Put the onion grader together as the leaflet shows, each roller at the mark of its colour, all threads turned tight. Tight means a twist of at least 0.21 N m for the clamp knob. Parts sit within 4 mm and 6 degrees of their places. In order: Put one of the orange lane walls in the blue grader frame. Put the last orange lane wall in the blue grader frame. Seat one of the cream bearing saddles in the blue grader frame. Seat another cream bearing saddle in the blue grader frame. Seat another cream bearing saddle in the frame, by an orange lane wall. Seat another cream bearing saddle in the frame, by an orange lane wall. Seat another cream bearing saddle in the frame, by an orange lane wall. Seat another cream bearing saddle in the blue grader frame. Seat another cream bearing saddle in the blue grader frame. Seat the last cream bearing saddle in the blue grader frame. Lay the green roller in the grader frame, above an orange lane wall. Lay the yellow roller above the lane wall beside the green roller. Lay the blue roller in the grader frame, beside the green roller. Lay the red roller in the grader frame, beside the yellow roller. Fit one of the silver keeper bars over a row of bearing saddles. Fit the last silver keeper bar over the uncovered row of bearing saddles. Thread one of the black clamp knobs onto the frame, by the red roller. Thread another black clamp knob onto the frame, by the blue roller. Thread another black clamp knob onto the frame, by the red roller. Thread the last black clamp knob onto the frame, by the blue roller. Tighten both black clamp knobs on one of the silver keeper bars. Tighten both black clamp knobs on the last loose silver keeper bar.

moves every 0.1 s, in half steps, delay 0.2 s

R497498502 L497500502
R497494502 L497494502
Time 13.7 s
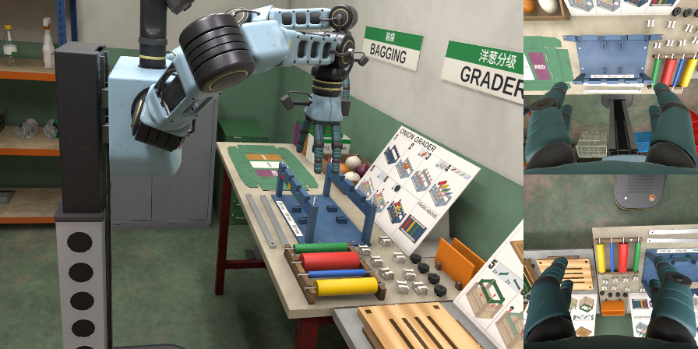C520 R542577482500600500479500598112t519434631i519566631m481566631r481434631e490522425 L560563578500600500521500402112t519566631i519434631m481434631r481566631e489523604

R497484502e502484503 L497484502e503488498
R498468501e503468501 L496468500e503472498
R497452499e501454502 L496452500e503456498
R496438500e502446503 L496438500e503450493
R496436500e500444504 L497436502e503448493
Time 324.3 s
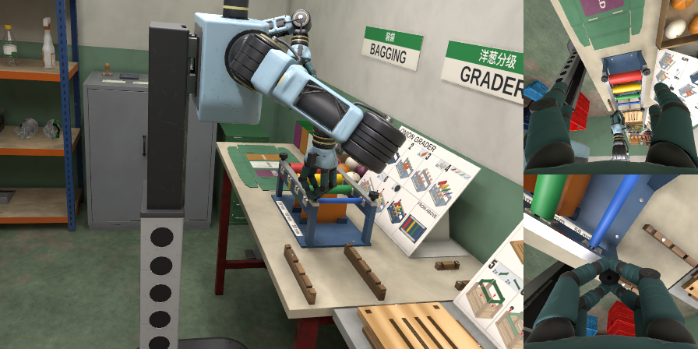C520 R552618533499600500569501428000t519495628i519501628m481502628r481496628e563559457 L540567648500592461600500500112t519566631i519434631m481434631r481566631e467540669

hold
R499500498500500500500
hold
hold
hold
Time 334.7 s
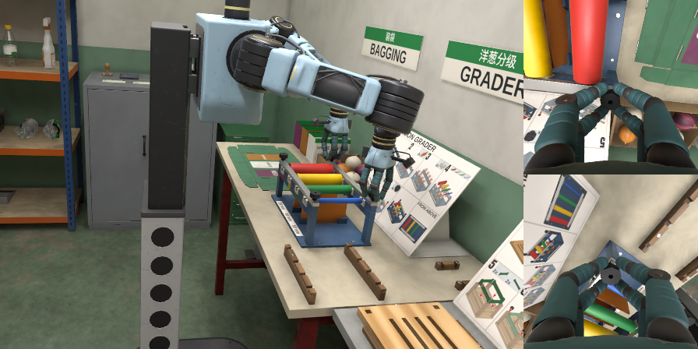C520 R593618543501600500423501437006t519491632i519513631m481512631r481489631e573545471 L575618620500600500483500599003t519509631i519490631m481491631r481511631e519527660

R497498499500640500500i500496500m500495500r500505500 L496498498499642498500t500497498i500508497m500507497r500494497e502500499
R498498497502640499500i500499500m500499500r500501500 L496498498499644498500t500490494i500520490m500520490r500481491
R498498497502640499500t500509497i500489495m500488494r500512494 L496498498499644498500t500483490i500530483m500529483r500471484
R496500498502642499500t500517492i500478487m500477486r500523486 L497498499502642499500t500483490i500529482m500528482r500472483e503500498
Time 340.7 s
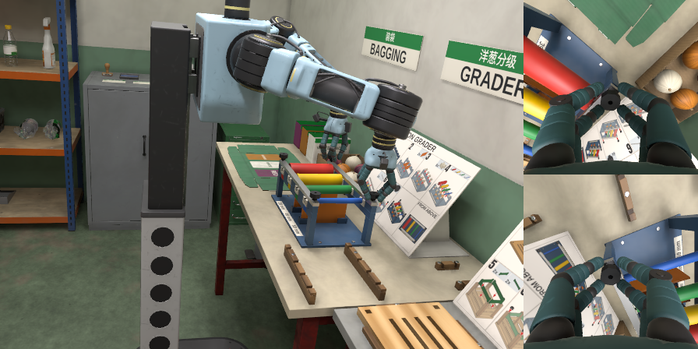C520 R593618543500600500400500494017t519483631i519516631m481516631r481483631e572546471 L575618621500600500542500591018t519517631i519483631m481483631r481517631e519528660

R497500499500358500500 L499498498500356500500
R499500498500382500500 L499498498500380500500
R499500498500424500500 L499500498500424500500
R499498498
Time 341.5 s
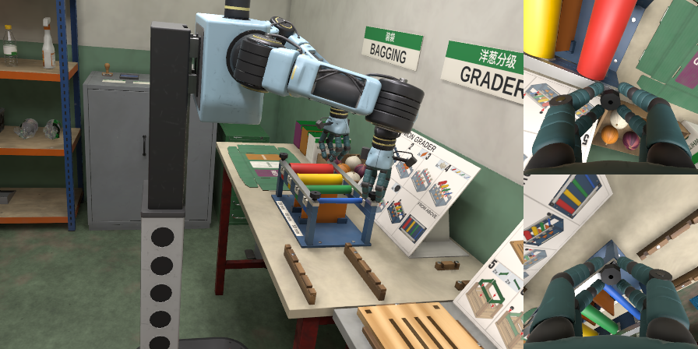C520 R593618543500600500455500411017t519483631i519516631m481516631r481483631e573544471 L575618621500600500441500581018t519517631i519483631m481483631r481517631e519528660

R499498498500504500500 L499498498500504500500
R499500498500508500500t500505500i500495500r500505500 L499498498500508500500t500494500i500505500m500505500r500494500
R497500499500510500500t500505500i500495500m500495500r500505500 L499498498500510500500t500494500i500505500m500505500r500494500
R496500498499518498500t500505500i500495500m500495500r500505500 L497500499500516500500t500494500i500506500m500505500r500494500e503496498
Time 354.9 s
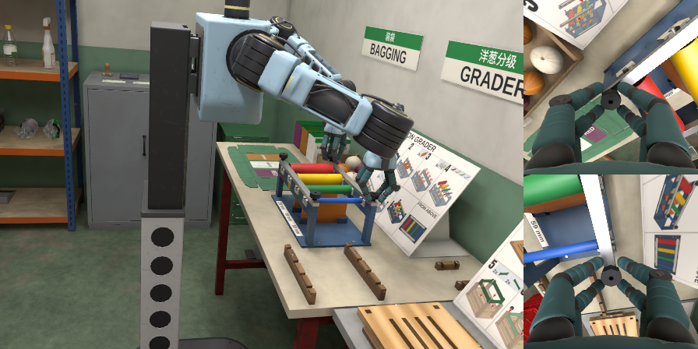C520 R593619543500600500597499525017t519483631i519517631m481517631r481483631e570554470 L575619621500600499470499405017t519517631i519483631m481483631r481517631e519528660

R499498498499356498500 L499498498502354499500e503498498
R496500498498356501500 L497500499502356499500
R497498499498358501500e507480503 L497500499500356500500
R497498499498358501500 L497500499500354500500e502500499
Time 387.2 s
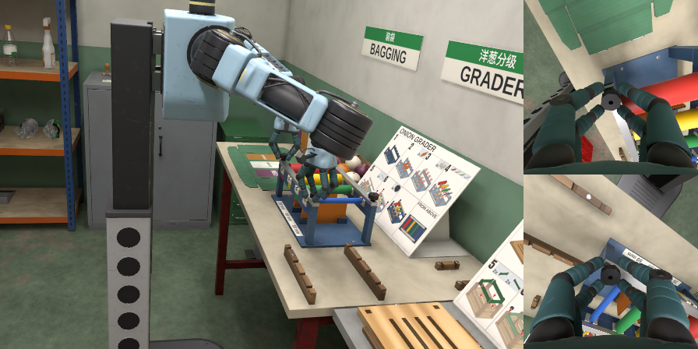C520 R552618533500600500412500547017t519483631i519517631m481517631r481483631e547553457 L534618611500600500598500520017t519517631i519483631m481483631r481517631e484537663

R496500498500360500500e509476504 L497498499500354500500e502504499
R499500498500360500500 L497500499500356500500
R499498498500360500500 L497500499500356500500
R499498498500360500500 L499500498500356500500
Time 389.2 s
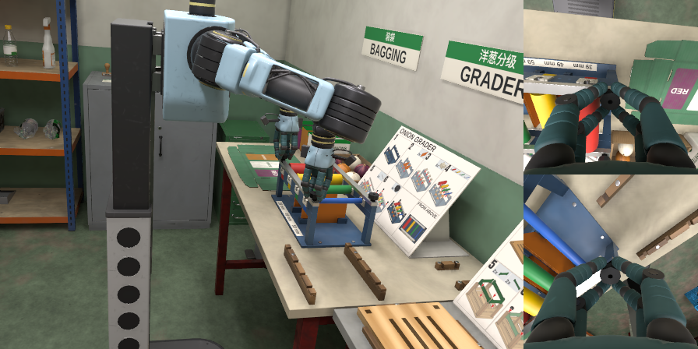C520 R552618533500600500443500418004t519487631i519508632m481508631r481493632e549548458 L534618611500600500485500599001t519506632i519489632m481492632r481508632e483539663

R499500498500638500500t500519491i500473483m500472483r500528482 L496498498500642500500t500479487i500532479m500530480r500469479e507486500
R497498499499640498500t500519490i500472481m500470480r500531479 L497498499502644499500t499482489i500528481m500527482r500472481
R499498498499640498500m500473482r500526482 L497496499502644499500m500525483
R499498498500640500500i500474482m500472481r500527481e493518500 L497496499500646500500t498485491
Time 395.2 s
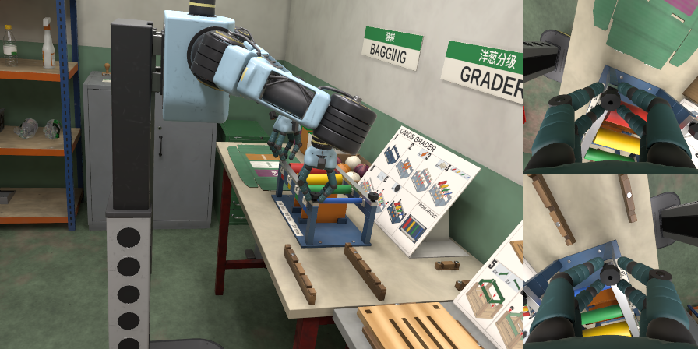C520 R552619533500600500401500489017t518483631i519517631m481517631r481483631e548551457 L534618611500600500568500574017t519517631i519483631m481483631r481517631e483538663

R499498498500362500500 L499500498500356500500
R499500498500360500500 L499500498500356500500
R499500498500384500500 L499500498500380500500e502504499
R497500499500426500500 L497498499500424500500
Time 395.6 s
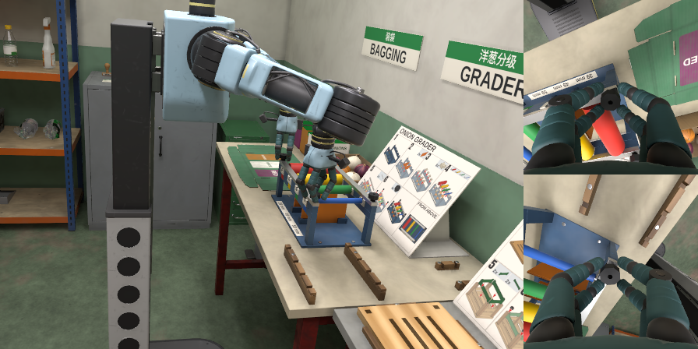C520 R552619533500600500438500422017t518483631i519517631m481517631r481483631e549547458 L534618611500600500492500600017t519517631i519483631m481483631r481517631e483539663

hold
hold
hold
hold
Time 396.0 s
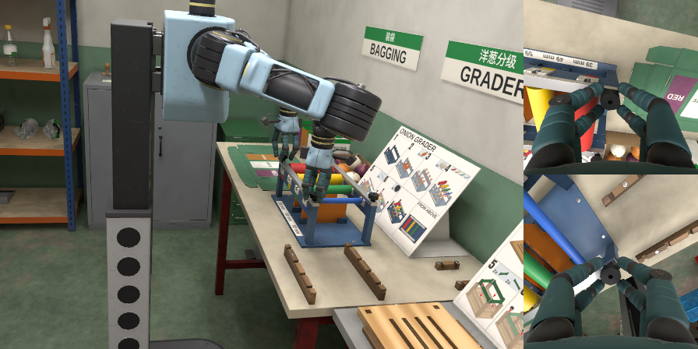C520 R552619533500600500466500406017t518483631i519517631m481517631r481483631e550546458 L534618611500600500460500592017t519517631i519483631m481483631r481517631e483539663

R498498497500504500500t500504500i500495500m500495500r500505500 L499500498500502500500t500495500i500504500m500505500r500495500
R498498497500506500500 L499500498500506500500
R499500498500510500500t500504500i500494500m500495500r500505500 L499500498500508500500t500495500i500504500r500495500
R499500498500516500500t501500500i500494500m500495500r500505500 L497498499500518500500t500495500i500504500m500505500r500495500
R499500498500552500500t500499500i500494500m500495500r500505500 L497498499502554499500t500495500i500504500m500505500r500495500
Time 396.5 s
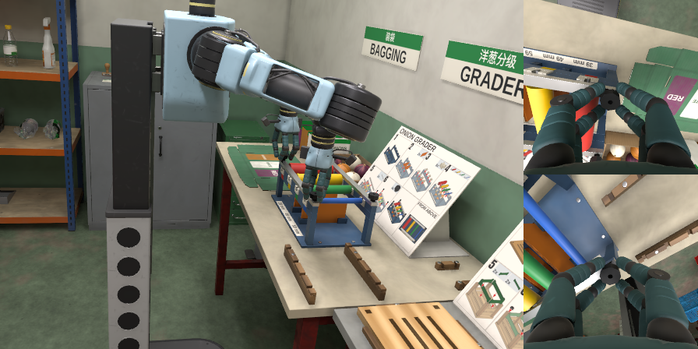C520 R552619533500600500464500407010t518486631i519513631m481513631r481487631e550547458 L534618611500600500461500592010t519513631i519486631m481487631r481513631e483539663

R497498499500590500500i500494500m500495500r500505500e498508501 L497498499502594499500t500495500i500504500r500495500
R497500499500620500500t500499500i500495500m500495500r500505500 L499500498500624500500t500495500i500505500m500505500r500495500
R497500499500634500500t500503499i500494498m500495498r500505498 L498500497500638500500i500505500m500505500r500495500e508492497
R497500499500638500500t500511495i500483490m500484491r500516491 L498500497500642500500t500499500i500501500m500502500r500499500
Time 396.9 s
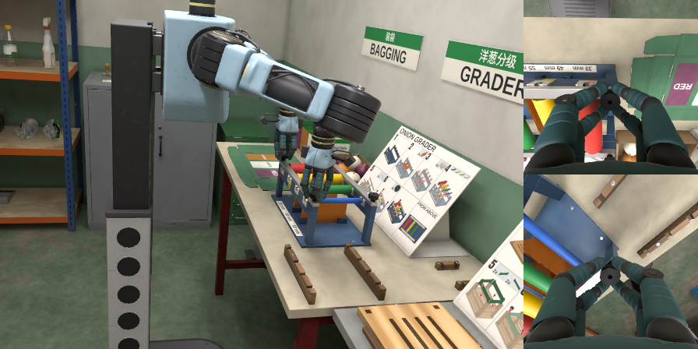C520 R552619533500600500436500423005t518486631i519507632m481508631r481492631e549548458 L534618611500600500494500600001t519507631i519490631m481492631r481508631e483539663

R499500498500640500500t500518491i500474482m500474483r500526483 L497500499500644500500t500492496i500511495m500511495r500487494
R499500498500640500500t500518491i500472480m500472480r500528480 L497500499500644500500t500485491i500522487m500521487r500476486
R499498498500640500500i500475483m500472481r500527482 L497500499500644500500t499480487i500530480m500528480r500469479e506492498
R499498498499640498500 L497498499502644499500
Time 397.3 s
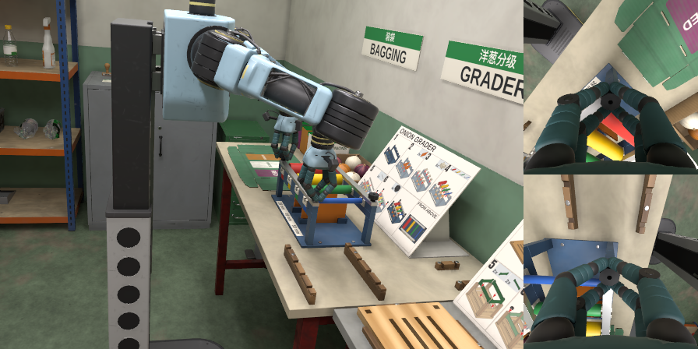C520 R552619533500600500400500491000t519491628i519502629m481505630r481494630e548551457 L534619611500600500568500573000t519504631i519492631m481494631r481507632e484538663

R499498498499640498500e496516500 L497498499502644499500t499485491i500526483m500524483
R499498498499640498500 L497496499502644499500i500527482
R498498497500640500500 L497498499500644500500
R498498497500640500500 L497498499500644500500e506490498
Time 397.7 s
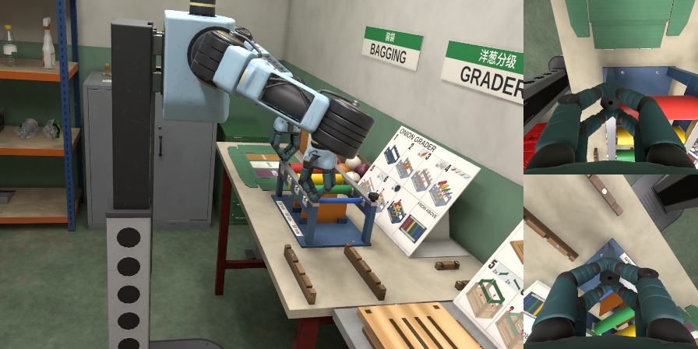C520 R552619533500600500424500565000t519493628i519499628m481505630r481495630e547555457 L534619611500600500600500500000t520499628i519493630m481499628r481505631e484537663

R498498497500640500500 L497498499500644500500
R498498497500640500500t500498503i500505503m500502501r500501501 L497498499500644500500
R497498495500640500500 L497498499502644499500
R497498495500640500500t499499503e490520499 L498498501502644499500e506490498
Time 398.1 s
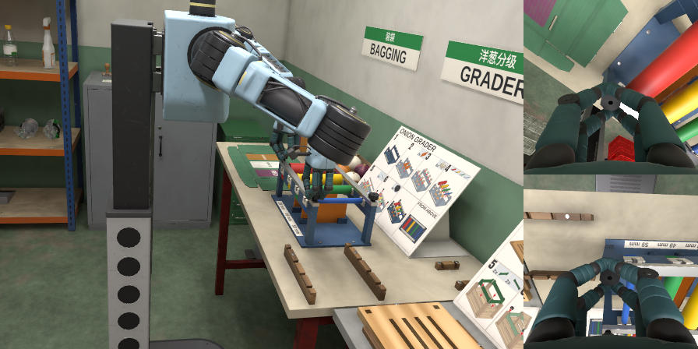C520 R552619533500600500493500600000t519493628i519499628m481505630r481495630e545559457 L534619611500600500568500427000t520499628i519493630m481499628r481506631e485536663

R496500498500640500500t499501500i500497499m500493498r500505498 L498498501500644500500
R497500499500640500500t500509495i500485492m500481490r500516491 L499498498500644500500
R497500499500640500500t500516491i500475484m500471482r500526483 L499498498500644500500m500522485
R496500498500640500500t500516490i500475482m500469479r500528480 L499498498500644500500e508492497
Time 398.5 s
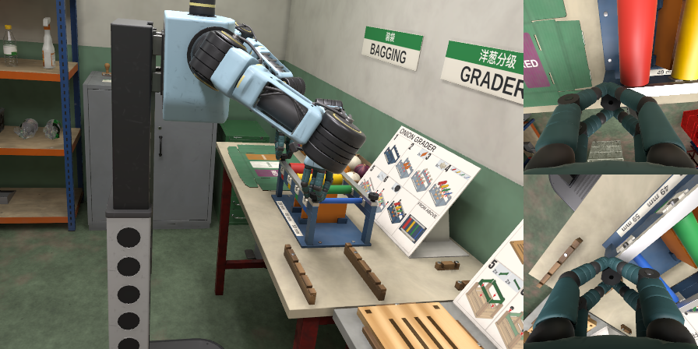C520 R552619533500600500567500574000t518492631i519502630m481508631r481495631e543562457 L534619611500600500493500400000t520499628i519493630m481500628r481506631e485534663

R496500498502640499500t499516491i500475482r500528481 L499498498500644500500
R496500498502640499500 L499498498500644500500
R496500498500640500500e486526504 L499498498500644500500
R496500498500640500500e493514504 L499498498502644499500i500529481e508488497
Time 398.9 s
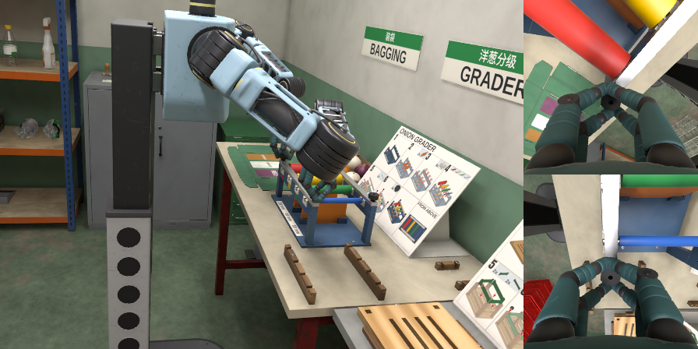C520 R552619533500600500600500504000t519494629i519500629m481507631r481496630e541567457 L534619611500600500422500438000t520499627i519492631m481500627r481507631e486533663

R496500498500638500500e484526505 L497498499502644499500r500469479
R496500498500638500500 L497498499500644500500
R494498499500632500500m500471481 L497498499501638502500r500468478
R494498499500596500500 L497498499501600502500
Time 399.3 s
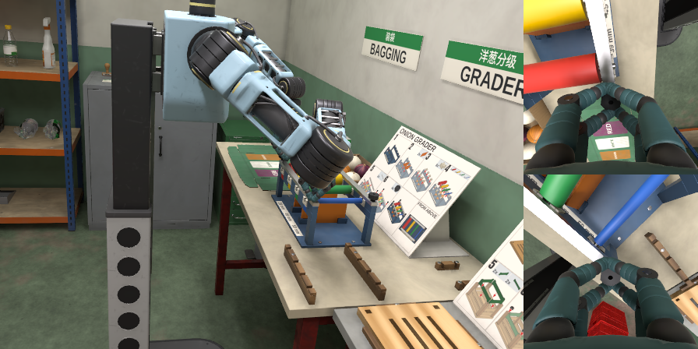C520 R552619533500600500573500431000t519494629i519500629m481505630r481499629e538571458 L534619611501600500401501515000t520498627i519491631m481501627r481508632e487531662

hold
R494500499500520500500 Li500531479
hold
hold
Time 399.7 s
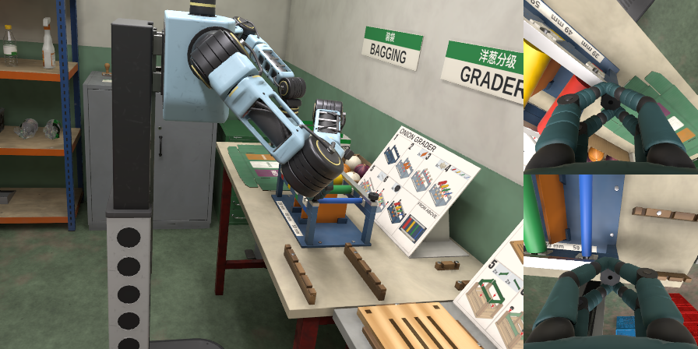C520 R552619533500600500530500404000t519493629i519500629m481506631r481499629e536575458 L534619611500600500422500563000t520498627i519490632m481501627r481508632e487531662

Lt498490494i500527483m500518489r500470481
R497498499500500500500 Lt498493496i500523487m500513492r500475485
Lt498493497
hold
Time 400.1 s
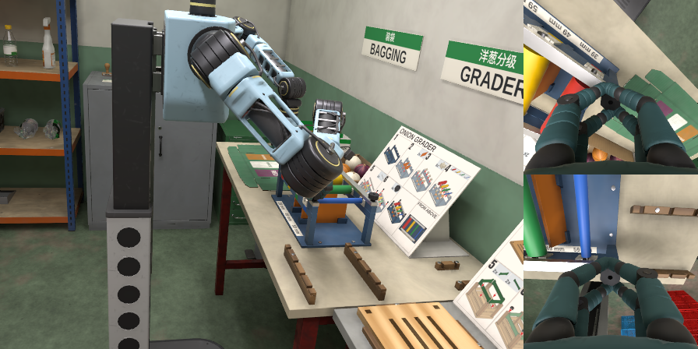C520 R552619533500600500528500404000t519493629i519500629m481506631r481499629e536575459 L534619611500600500423500563000t520498627i519490632m481500627r481509632e487531662

hold
R497498499500500500500
hold
Rt499516491m500471480r500524483 Li500524486
Rt499515491i500476482m500472480r500523483 Lt499494496i500523486m500513492r500476486
Rt499514491i500478483m500473481r500521483 Lt499495496i500522487m500512492r500478486
R497498499500496500500t500507495i500488490m500483488r500511490 L499498498499498498500t499502498i500514491m500504496r500486491
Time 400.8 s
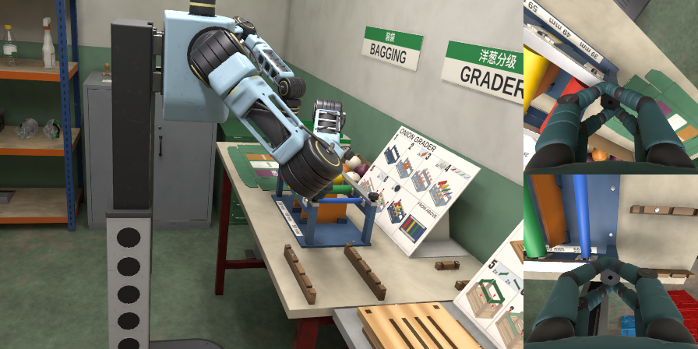C520 R552619533500600500527500404000t519493629i519500629m481506631r481499629e536575459 L534619611500600500423500563000t520498627i519489632m481500627r481508632e487531662

R496498500500492500500t500495500i500508499m500502497r500493499 L497498499499494498500t499514502i500498498m500490501r500501497
R496498500500488500500t500487503i500520503m500514501r500482503 L497498499500490500500t499521504i500488501m500481504r500512501
R496496500500478500500t499485503i500524504m500517502r500479503 L497496499500480500500t499521504i500485503m500479505r500515502
R496496498500444500500i500521504m500516503r500481503 L496498498500444500500t499515503i500487503m500482504
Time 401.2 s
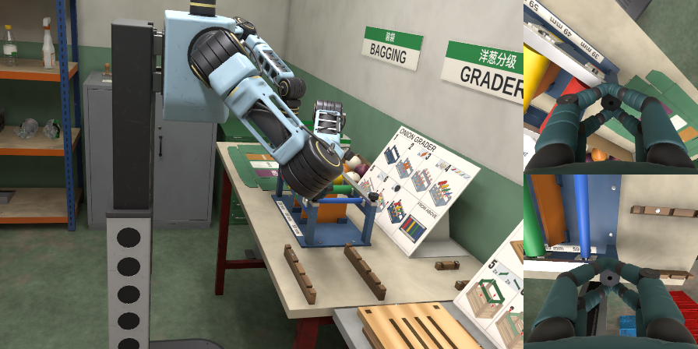C520 R552619533500600500531500405000t519489629i519505628m481508629r481494628e536575459 L534619611500600500421500561003t520509628i519490630m481494627r481509630e487531662

R498500497500406500500t500497501i500510502m500507502r500492502 L496498498500404500500t499504501i500495501m500493502r500505501
R499500498500378500500t500501500i500501500m500501500r500500501 L499500498500374500500t500498500i500500499m500499500r500500499
R501500497500366500500t500503500i500496500m500497500r500503500 L499500498500362500500t500496500i500503500m500503500e498506501
R499500498500362500500r500504500 L499500498500358500500t500497500i500503500
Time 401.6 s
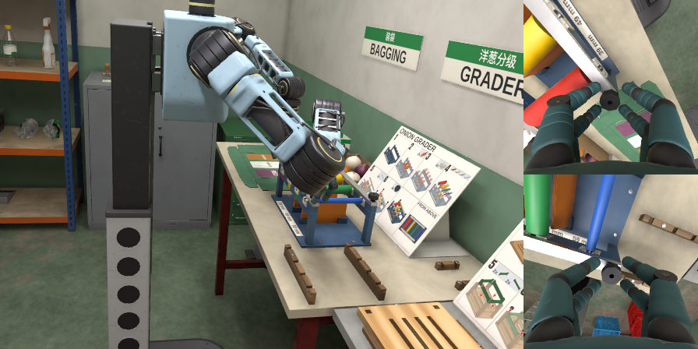C520 R552619533500600500568500427027t519479631i519523632m481522632r481478631e538572458 L534619611500600500402500522026t518521631i519479632m481479631r481520632e486532662

R499498498500360500500t500502500i500496500m500497500e520466494 L499498498500356500500t500498500i500502500m500503500r500499500
R497498499501360502500 L497498499500356500500r500499500
R499498498501360502500t500501500 L497498499500356500500t500499500
R499500498501360502500m500499500r500501500 L497498499502356499500t500499500m500501500r500499500
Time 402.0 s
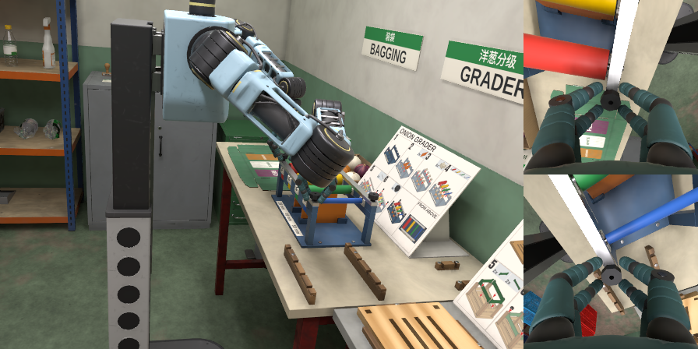C520 R552619533500600500600500498020t519482631i519518631m481518631r481481631e541567457 L534619611500600500417500444020t519518631i519482632m481482631r481518631e486533662

R499500498500360500500i500499500 L499498498502356499500t500499500i500501499m500501500r500498500e502506499
R499500498500360500500r500501500 L499500498502356499500t500499500
R499498498500362500500t500501500i500499500m500499500r500501500e516470499 L499500498499356498500r500499500
R499498498500362500500r500501500 L499498498499356498500
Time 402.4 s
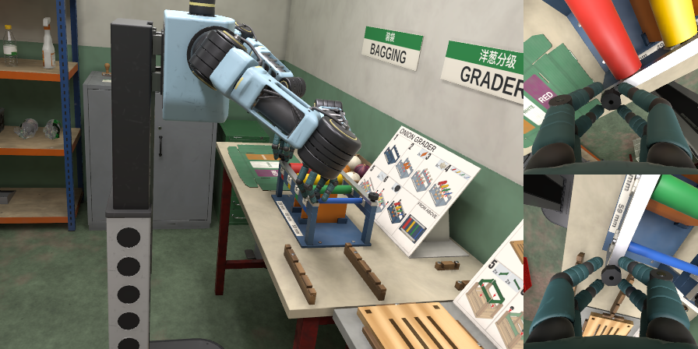C520 R552619533500600500571500570019t519483631i519517631m481518631r481482631e543563457 L534619611500600500485500401018t519517631i519483631m481483631r481517631e486535663

R496498498500360500500 L497498499499356498500
R497498499500360500500 L497498499500356500500e502502499
R499500498500360500500 L497500499500356500500
R499500498500360500500 L498500497500358500500
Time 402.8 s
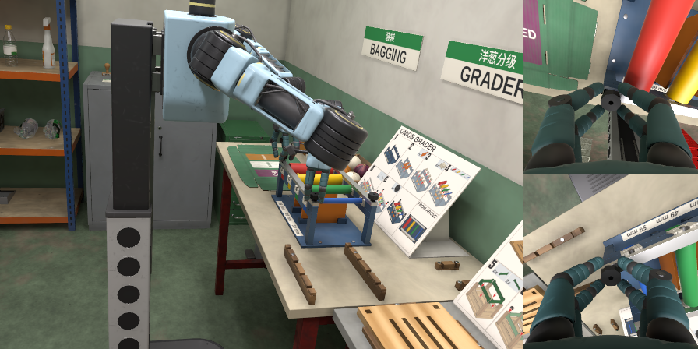C520 R552619533500600500500500600017t519483631i519517631m481517631r481483631e545558457 L534619611501600500563499422017t519517631i519483631m481483631r481517631e484536663

R499500498500360500500 L498500497500356500500
R499498498500360500500 L499498498500356500500
R499498498500360500500e512474507 L499498498500356500500
R497498499500360500500 L497498499500356500500e502502499
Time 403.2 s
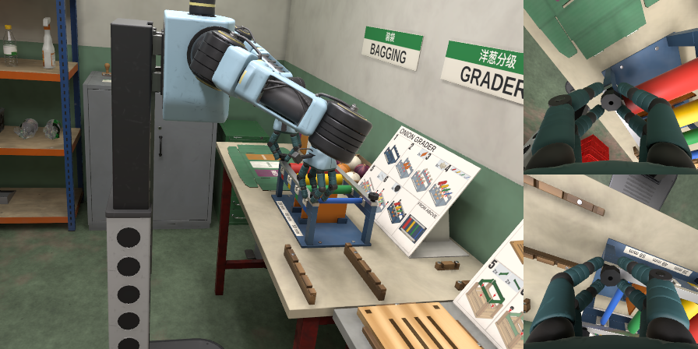C520 R552619533500600500428500569017t519483631i519517631m481517631r481483631e547555457 L534619611500600500600500493017t519517631i519483631m481483631r481517631e484537663

R497498499500360500500 L497500499500356500500
R499498498500360500500 L497500499500356500500
R499500498500360500500 L499500498500356500500
R499500498500362500500 L499498498500356500500
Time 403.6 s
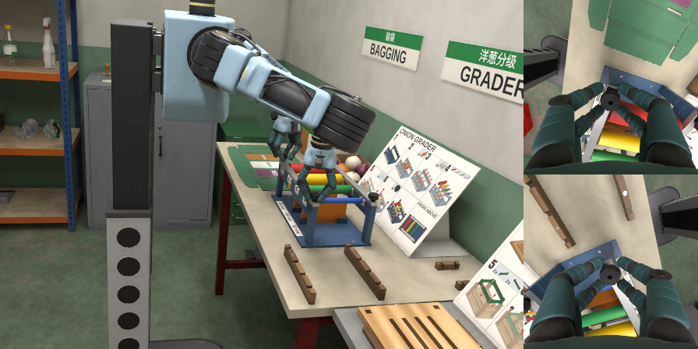C520 R552619533500600500400500497017t519483631i519517631m481517631r481483631e548551458 L534619611500600500573500568017t519517631i519483631m481483631r481517631e484538663

R496500498500362500500 L499498498500356500500e500506500
R499498498502360499500 L499498498499358498500
R498498497502370499500 L497500499499368498500
R499498498502408499500e505482504 L496500498500406500500
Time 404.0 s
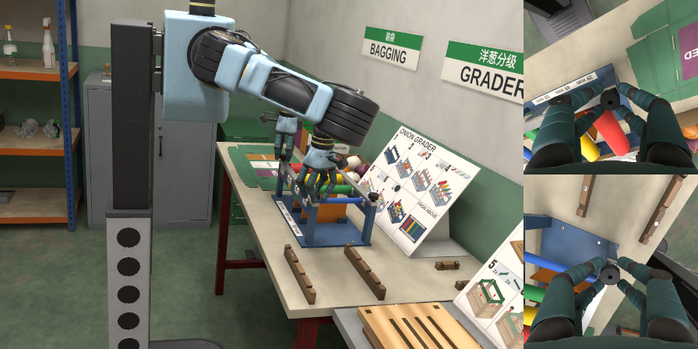C520 R552619533500600500432500426017t519483631i519517631m481517631r481483631e549548458 L534619611500600500500500600017t519517631i519483631m481483631r481517631e483540663

hold
L499498498
hold
hold
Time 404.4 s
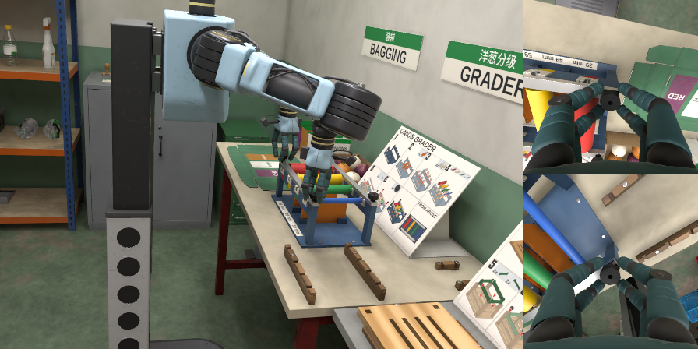C520 R552619533500600500467500406017t519483631i519517631m481517631r481483631e550546458 L534619611500600500460500592017t519517631i519483631m481483631r481517631e483540663

Rt500501500i500498500m500498500r500501500 Lt500499500r500499500
R497500499500504500500t500505500i500495500m500494500r500505500 L497500499500504500500t500495500i500504500m500504500r500495500
R497500499500506500500i500495500 L497500499500506500500
R499500498500508500500t500505500i500495500m500494500r500505500 L497500499500508500500t500495500i500504500m500504500r500495500
R499498498500516500500t499500500i500495500m500494500r500505500 L499498498500516500500t500495500i500504500m500504500r500495500
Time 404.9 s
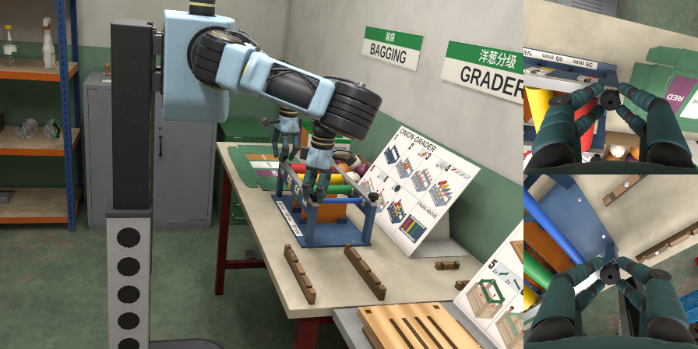C520 R552619533500600500466500406012t519486631i519514631m481514631r481485631e550546458 L534619611500600500461500592013t519514631i519485631m481485631r481514631e483540663

R498498497500552500500t500499500i500495500m500494500r500505500 L499498498500552500500t500495500i500504500m500504500r500495500
R496498498500592500500i500494500m500494500r500505500 L499498498500594500500t500495500i500504500m500504500r500495500e506494498
R497500499500622500500i500494500r500505500 L497498499500624500500t500495500i500504500m500504500r500495500
R497500499500634500500t500506498i500493497m500493496r500507497 L499498498500638500500i500504500m500504500
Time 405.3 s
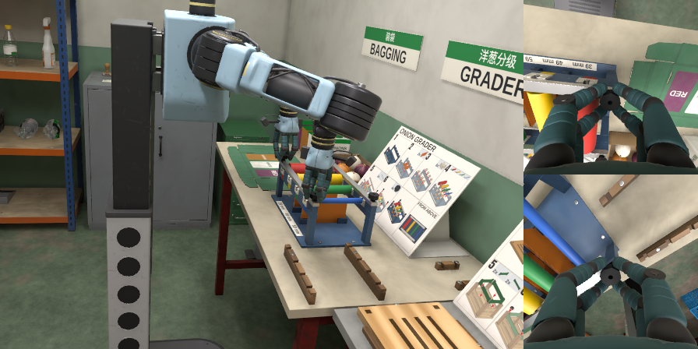C520 R552619533500600500450500413006t518487631i519509631m481508632r481491631e549547458 L534619611500600500477500597003t519508631i519489631m481489631r481509631e483540663

R499500498500638500500t500514494i500483490m500481489r500518490 L498500497500642500500i500499500m500505500r500500499e507488500
R499500498500640500500t500520490i500474482m500471481r500528482 L496500498500644500500i500502499m500502499r500497498
R500498500500640500500t500518490i500473481m500470479r500529480e496516500 L497500499500644500500t500491496i500513494m500512494r500485493
R499498498500640500500r500528481 L497500499500644500500t500484491i500524487m500522487r500474486
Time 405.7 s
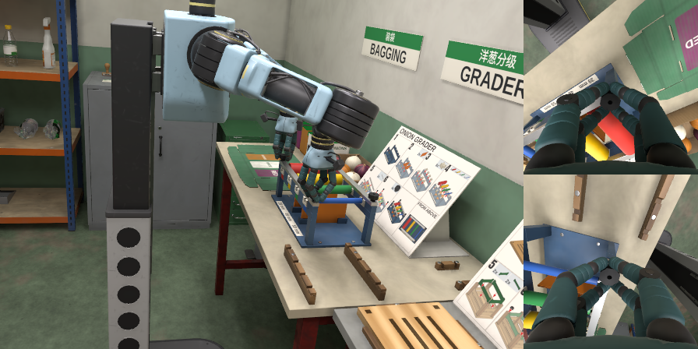C520 R552619533500600500404500471000t519491630i519503630m481505631r481494631e548551457 L534619611500600500552500586000t519505631i519490631m481492631r481508632e484538663

R499496498500640500500t499515492i500478484m500473481 L497500499502644499500t500480487i500530481m500529481r500468479
R499498498500640500500r500524483 L497498499502644499500m500527482
R498498497500640500500 L497498499502644499500t499485490m500527482
R498498497500640500500 L497498499500644500500e508490497
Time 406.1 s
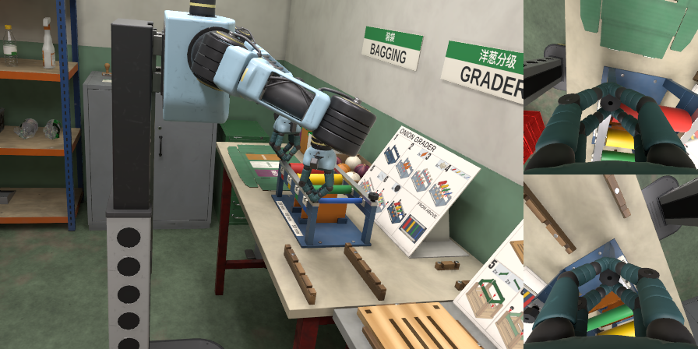C520 R552619533500600501412500548000t520494628i519501628m481504630r481498629e547554457 L534619611500600500598500520000t520500628i519494630m481497629r481504630e484538663

R498498497500640500500 L496498500500646500500t498486492r500471480
R498498497498640501500 L496498500500646500500m500523484
R497498495498640501500e493518500 L497498499500644500500
R497498495500640500500m500471480 L498498501502644499500
